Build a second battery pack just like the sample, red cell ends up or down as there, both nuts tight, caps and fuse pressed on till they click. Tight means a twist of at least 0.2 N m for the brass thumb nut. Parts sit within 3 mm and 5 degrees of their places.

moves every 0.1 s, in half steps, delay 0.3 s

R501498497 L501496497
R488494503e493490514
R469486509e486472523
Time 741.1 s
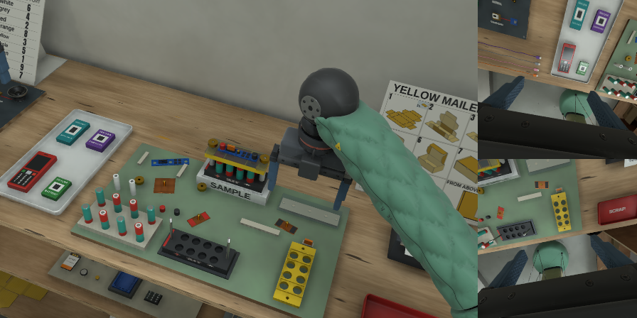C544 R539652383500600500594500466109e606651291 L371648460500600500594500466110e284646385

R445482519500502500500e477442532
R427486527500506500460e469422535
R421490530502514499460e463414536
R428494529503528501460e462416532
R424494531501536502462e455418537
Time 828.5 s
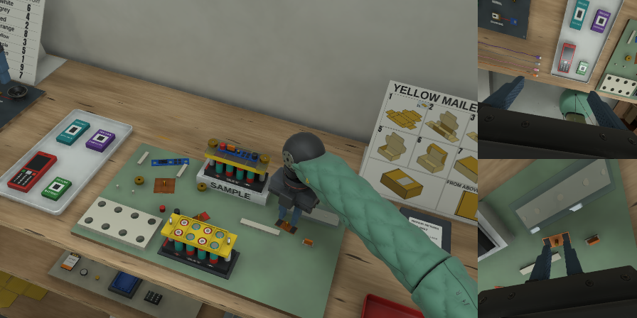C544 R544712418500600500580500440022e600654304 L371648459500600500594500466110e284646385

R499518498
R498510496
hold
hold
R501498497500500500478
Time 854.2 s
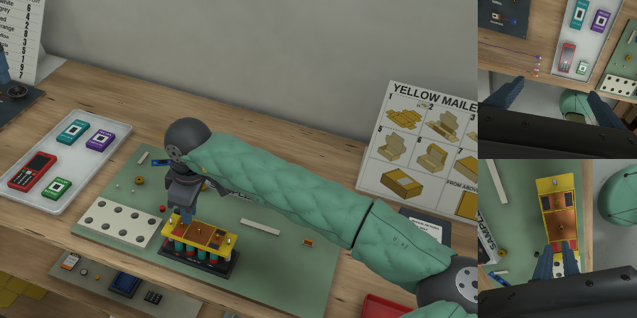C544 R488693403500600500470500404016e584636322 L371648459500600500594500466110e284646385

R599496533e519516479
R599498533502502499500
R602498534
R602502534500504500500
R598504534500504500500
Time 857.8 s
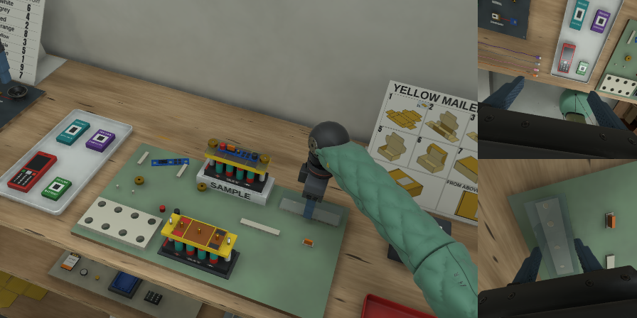C544 R559712430500600500463500407057e597650308 L371648460500600500594500466110e284646385

R432426464
R420444456
R410464454
R408482453
R402492451e486492519
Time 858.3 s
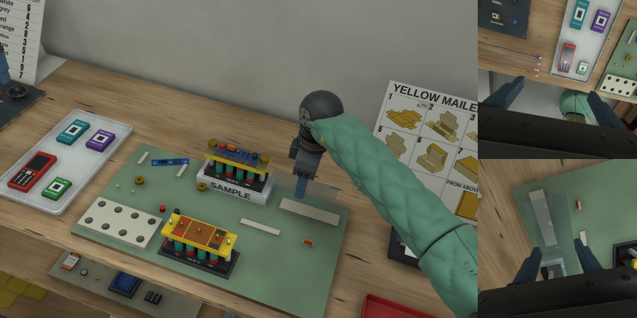C544 R548690424500600500463500407057e596640307 L371648459500600500594500466110e284646385

R402496451e484490522
R405496452e485494522
R404498450e482496528
R402498451e479494531
R405500452e476496535
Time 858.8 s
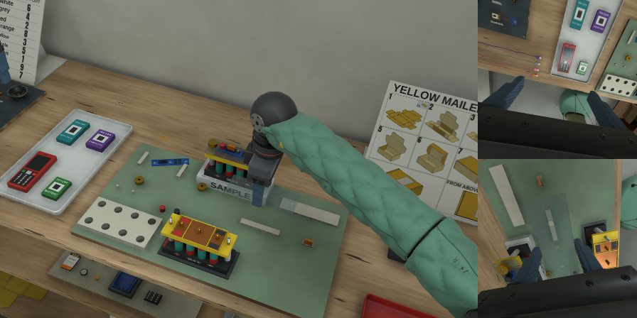C544 R522685412501600500463500407057e594636308 L371648460500600500594500466110e284646385

R415512456e478502534
R433528466e481512532
R461536480e489520524
R486536489e496522515
R500520496501500502500
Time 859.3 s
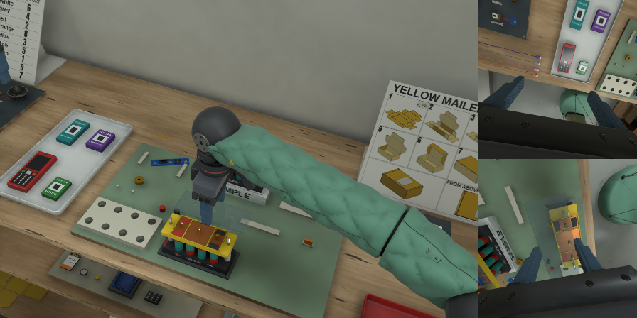C544 R497686400501600500463500407057e589633314 L371648460500600500594500466110e284646385

R501504497
hold
hold
R501502497
R502508499
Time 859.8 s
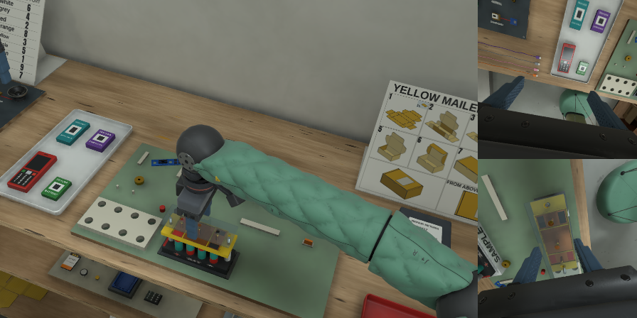C544 R491693397500600500463500407057e589636316 L371648460500600500594500466110e284646385

R504510498
R501510497
R500512496
R501514497
R501512497
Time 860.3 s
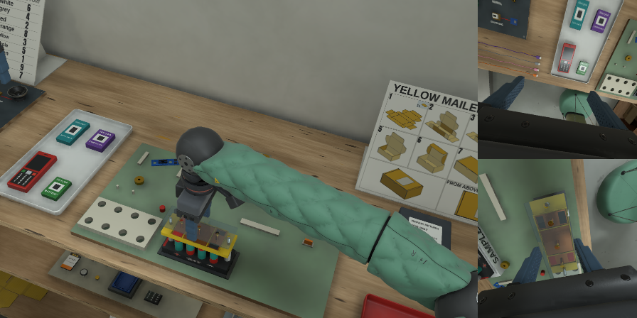C544 R491695397500600500464500407057e589637316 L371648460500600500594500466110e284646385

R501510497
hold
hold
hold
R499498498500500500514
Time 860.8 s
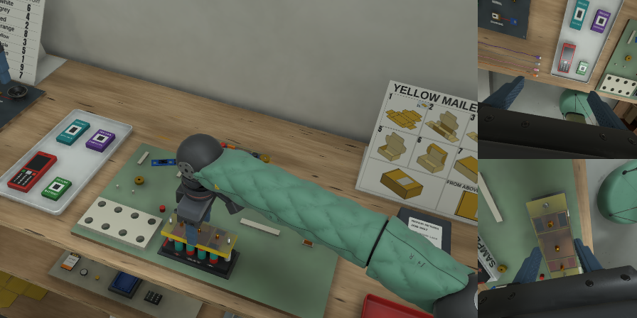C544 R491699397500600500463500407057e589639317 L371648460500600500594500466110e284646385

R501498497500500500509
R501498497
hold
hold
hold
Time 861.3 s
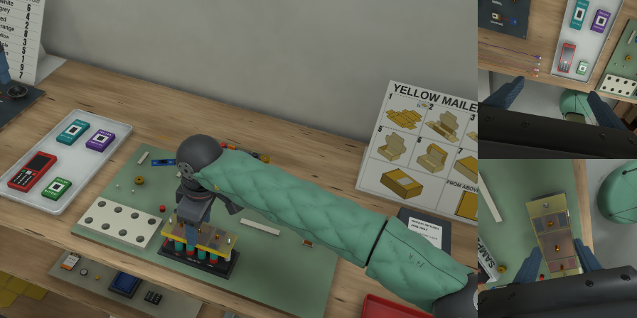C544 R491699397500600500463500407065e589639317 L371648459500600500594500466110e284646385

R497478503
R490460513
R473460533500496500500
R458476553500488500472e451490558
R453486557500478500500
R456490554500468500500
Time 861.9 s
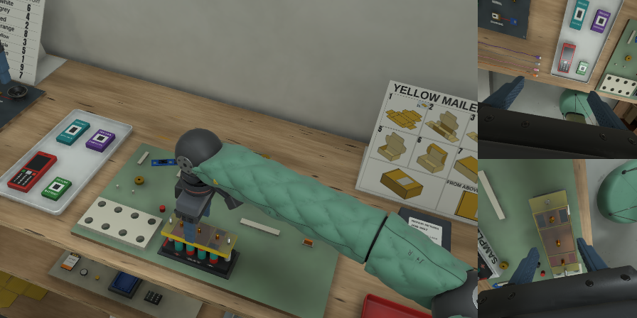C544 R490695399500600500464500407066e588637318 L371648459500600500594500466110e284646385

R457492556502464499500
R452494565503462501500
R444496572500462500500
R440498577500462500500
R442502571502462499500e423516564
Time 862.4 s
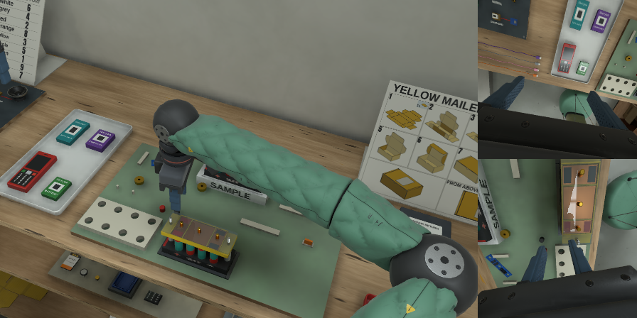C544 R478691414500600500485500401038e575635332 L371648460500600500594500466110e284646385

R451506563503464501500e430516554
R460510552503464501500
R464514548502464499500
R461530552502474499500
R456546554503486501500
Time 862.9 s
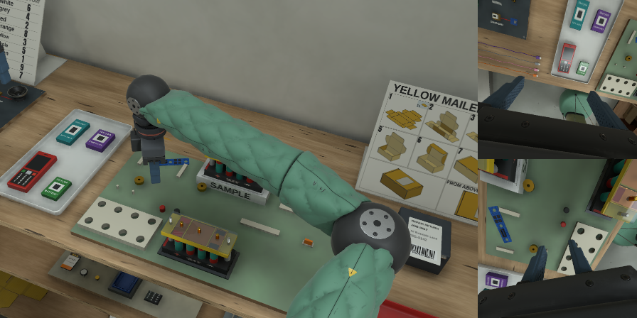C544 R463692434500600499521499402038e557638348 L371648460500600500594500466110e284646385

R463566545503494501500
R476572530
R489564516500500500500
R499542503
R501520497
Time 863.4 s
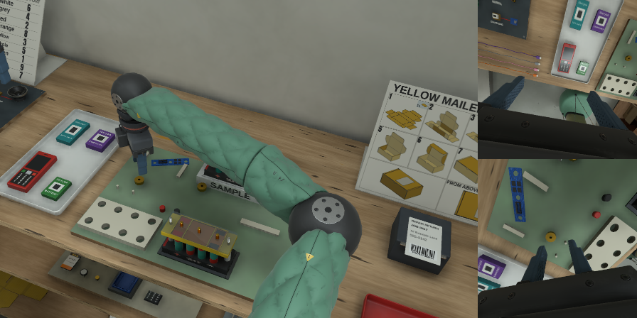C544 R452703448500600500540500408038e542645358 L371648460500600500594500466110e284646385

hold
hold
hold
R501504497500494500500
R501510497500488500500
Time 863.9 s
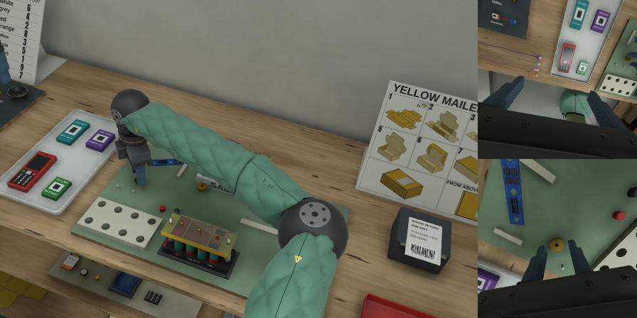C544 R451714450500600500540500408038e540651360 L371647459500600500594500466110e284646385

R502512499502486499500
R502508499502490499500
R501504497500494500500
hold
hold
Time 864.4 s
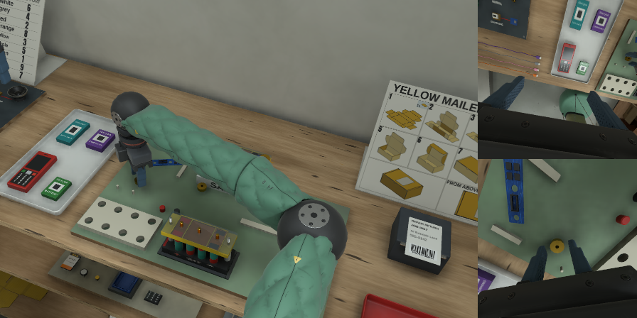C544 R451716450500600500546500411038e540652360 L371648460500600500594500466110e284646385

R501496497500500500462
hold
hold
hold
hold
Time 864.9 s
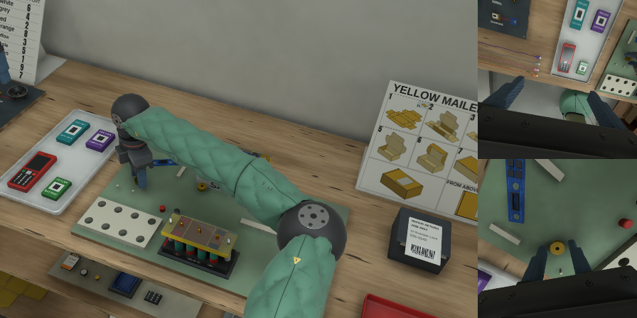C544 R451717450500600500549500413032e540653360 L371648460500600500594500466110e284646385

hold
R501478497
R501454497
R503430492
R506414489
R511406480e499458494
R516406471e508456488
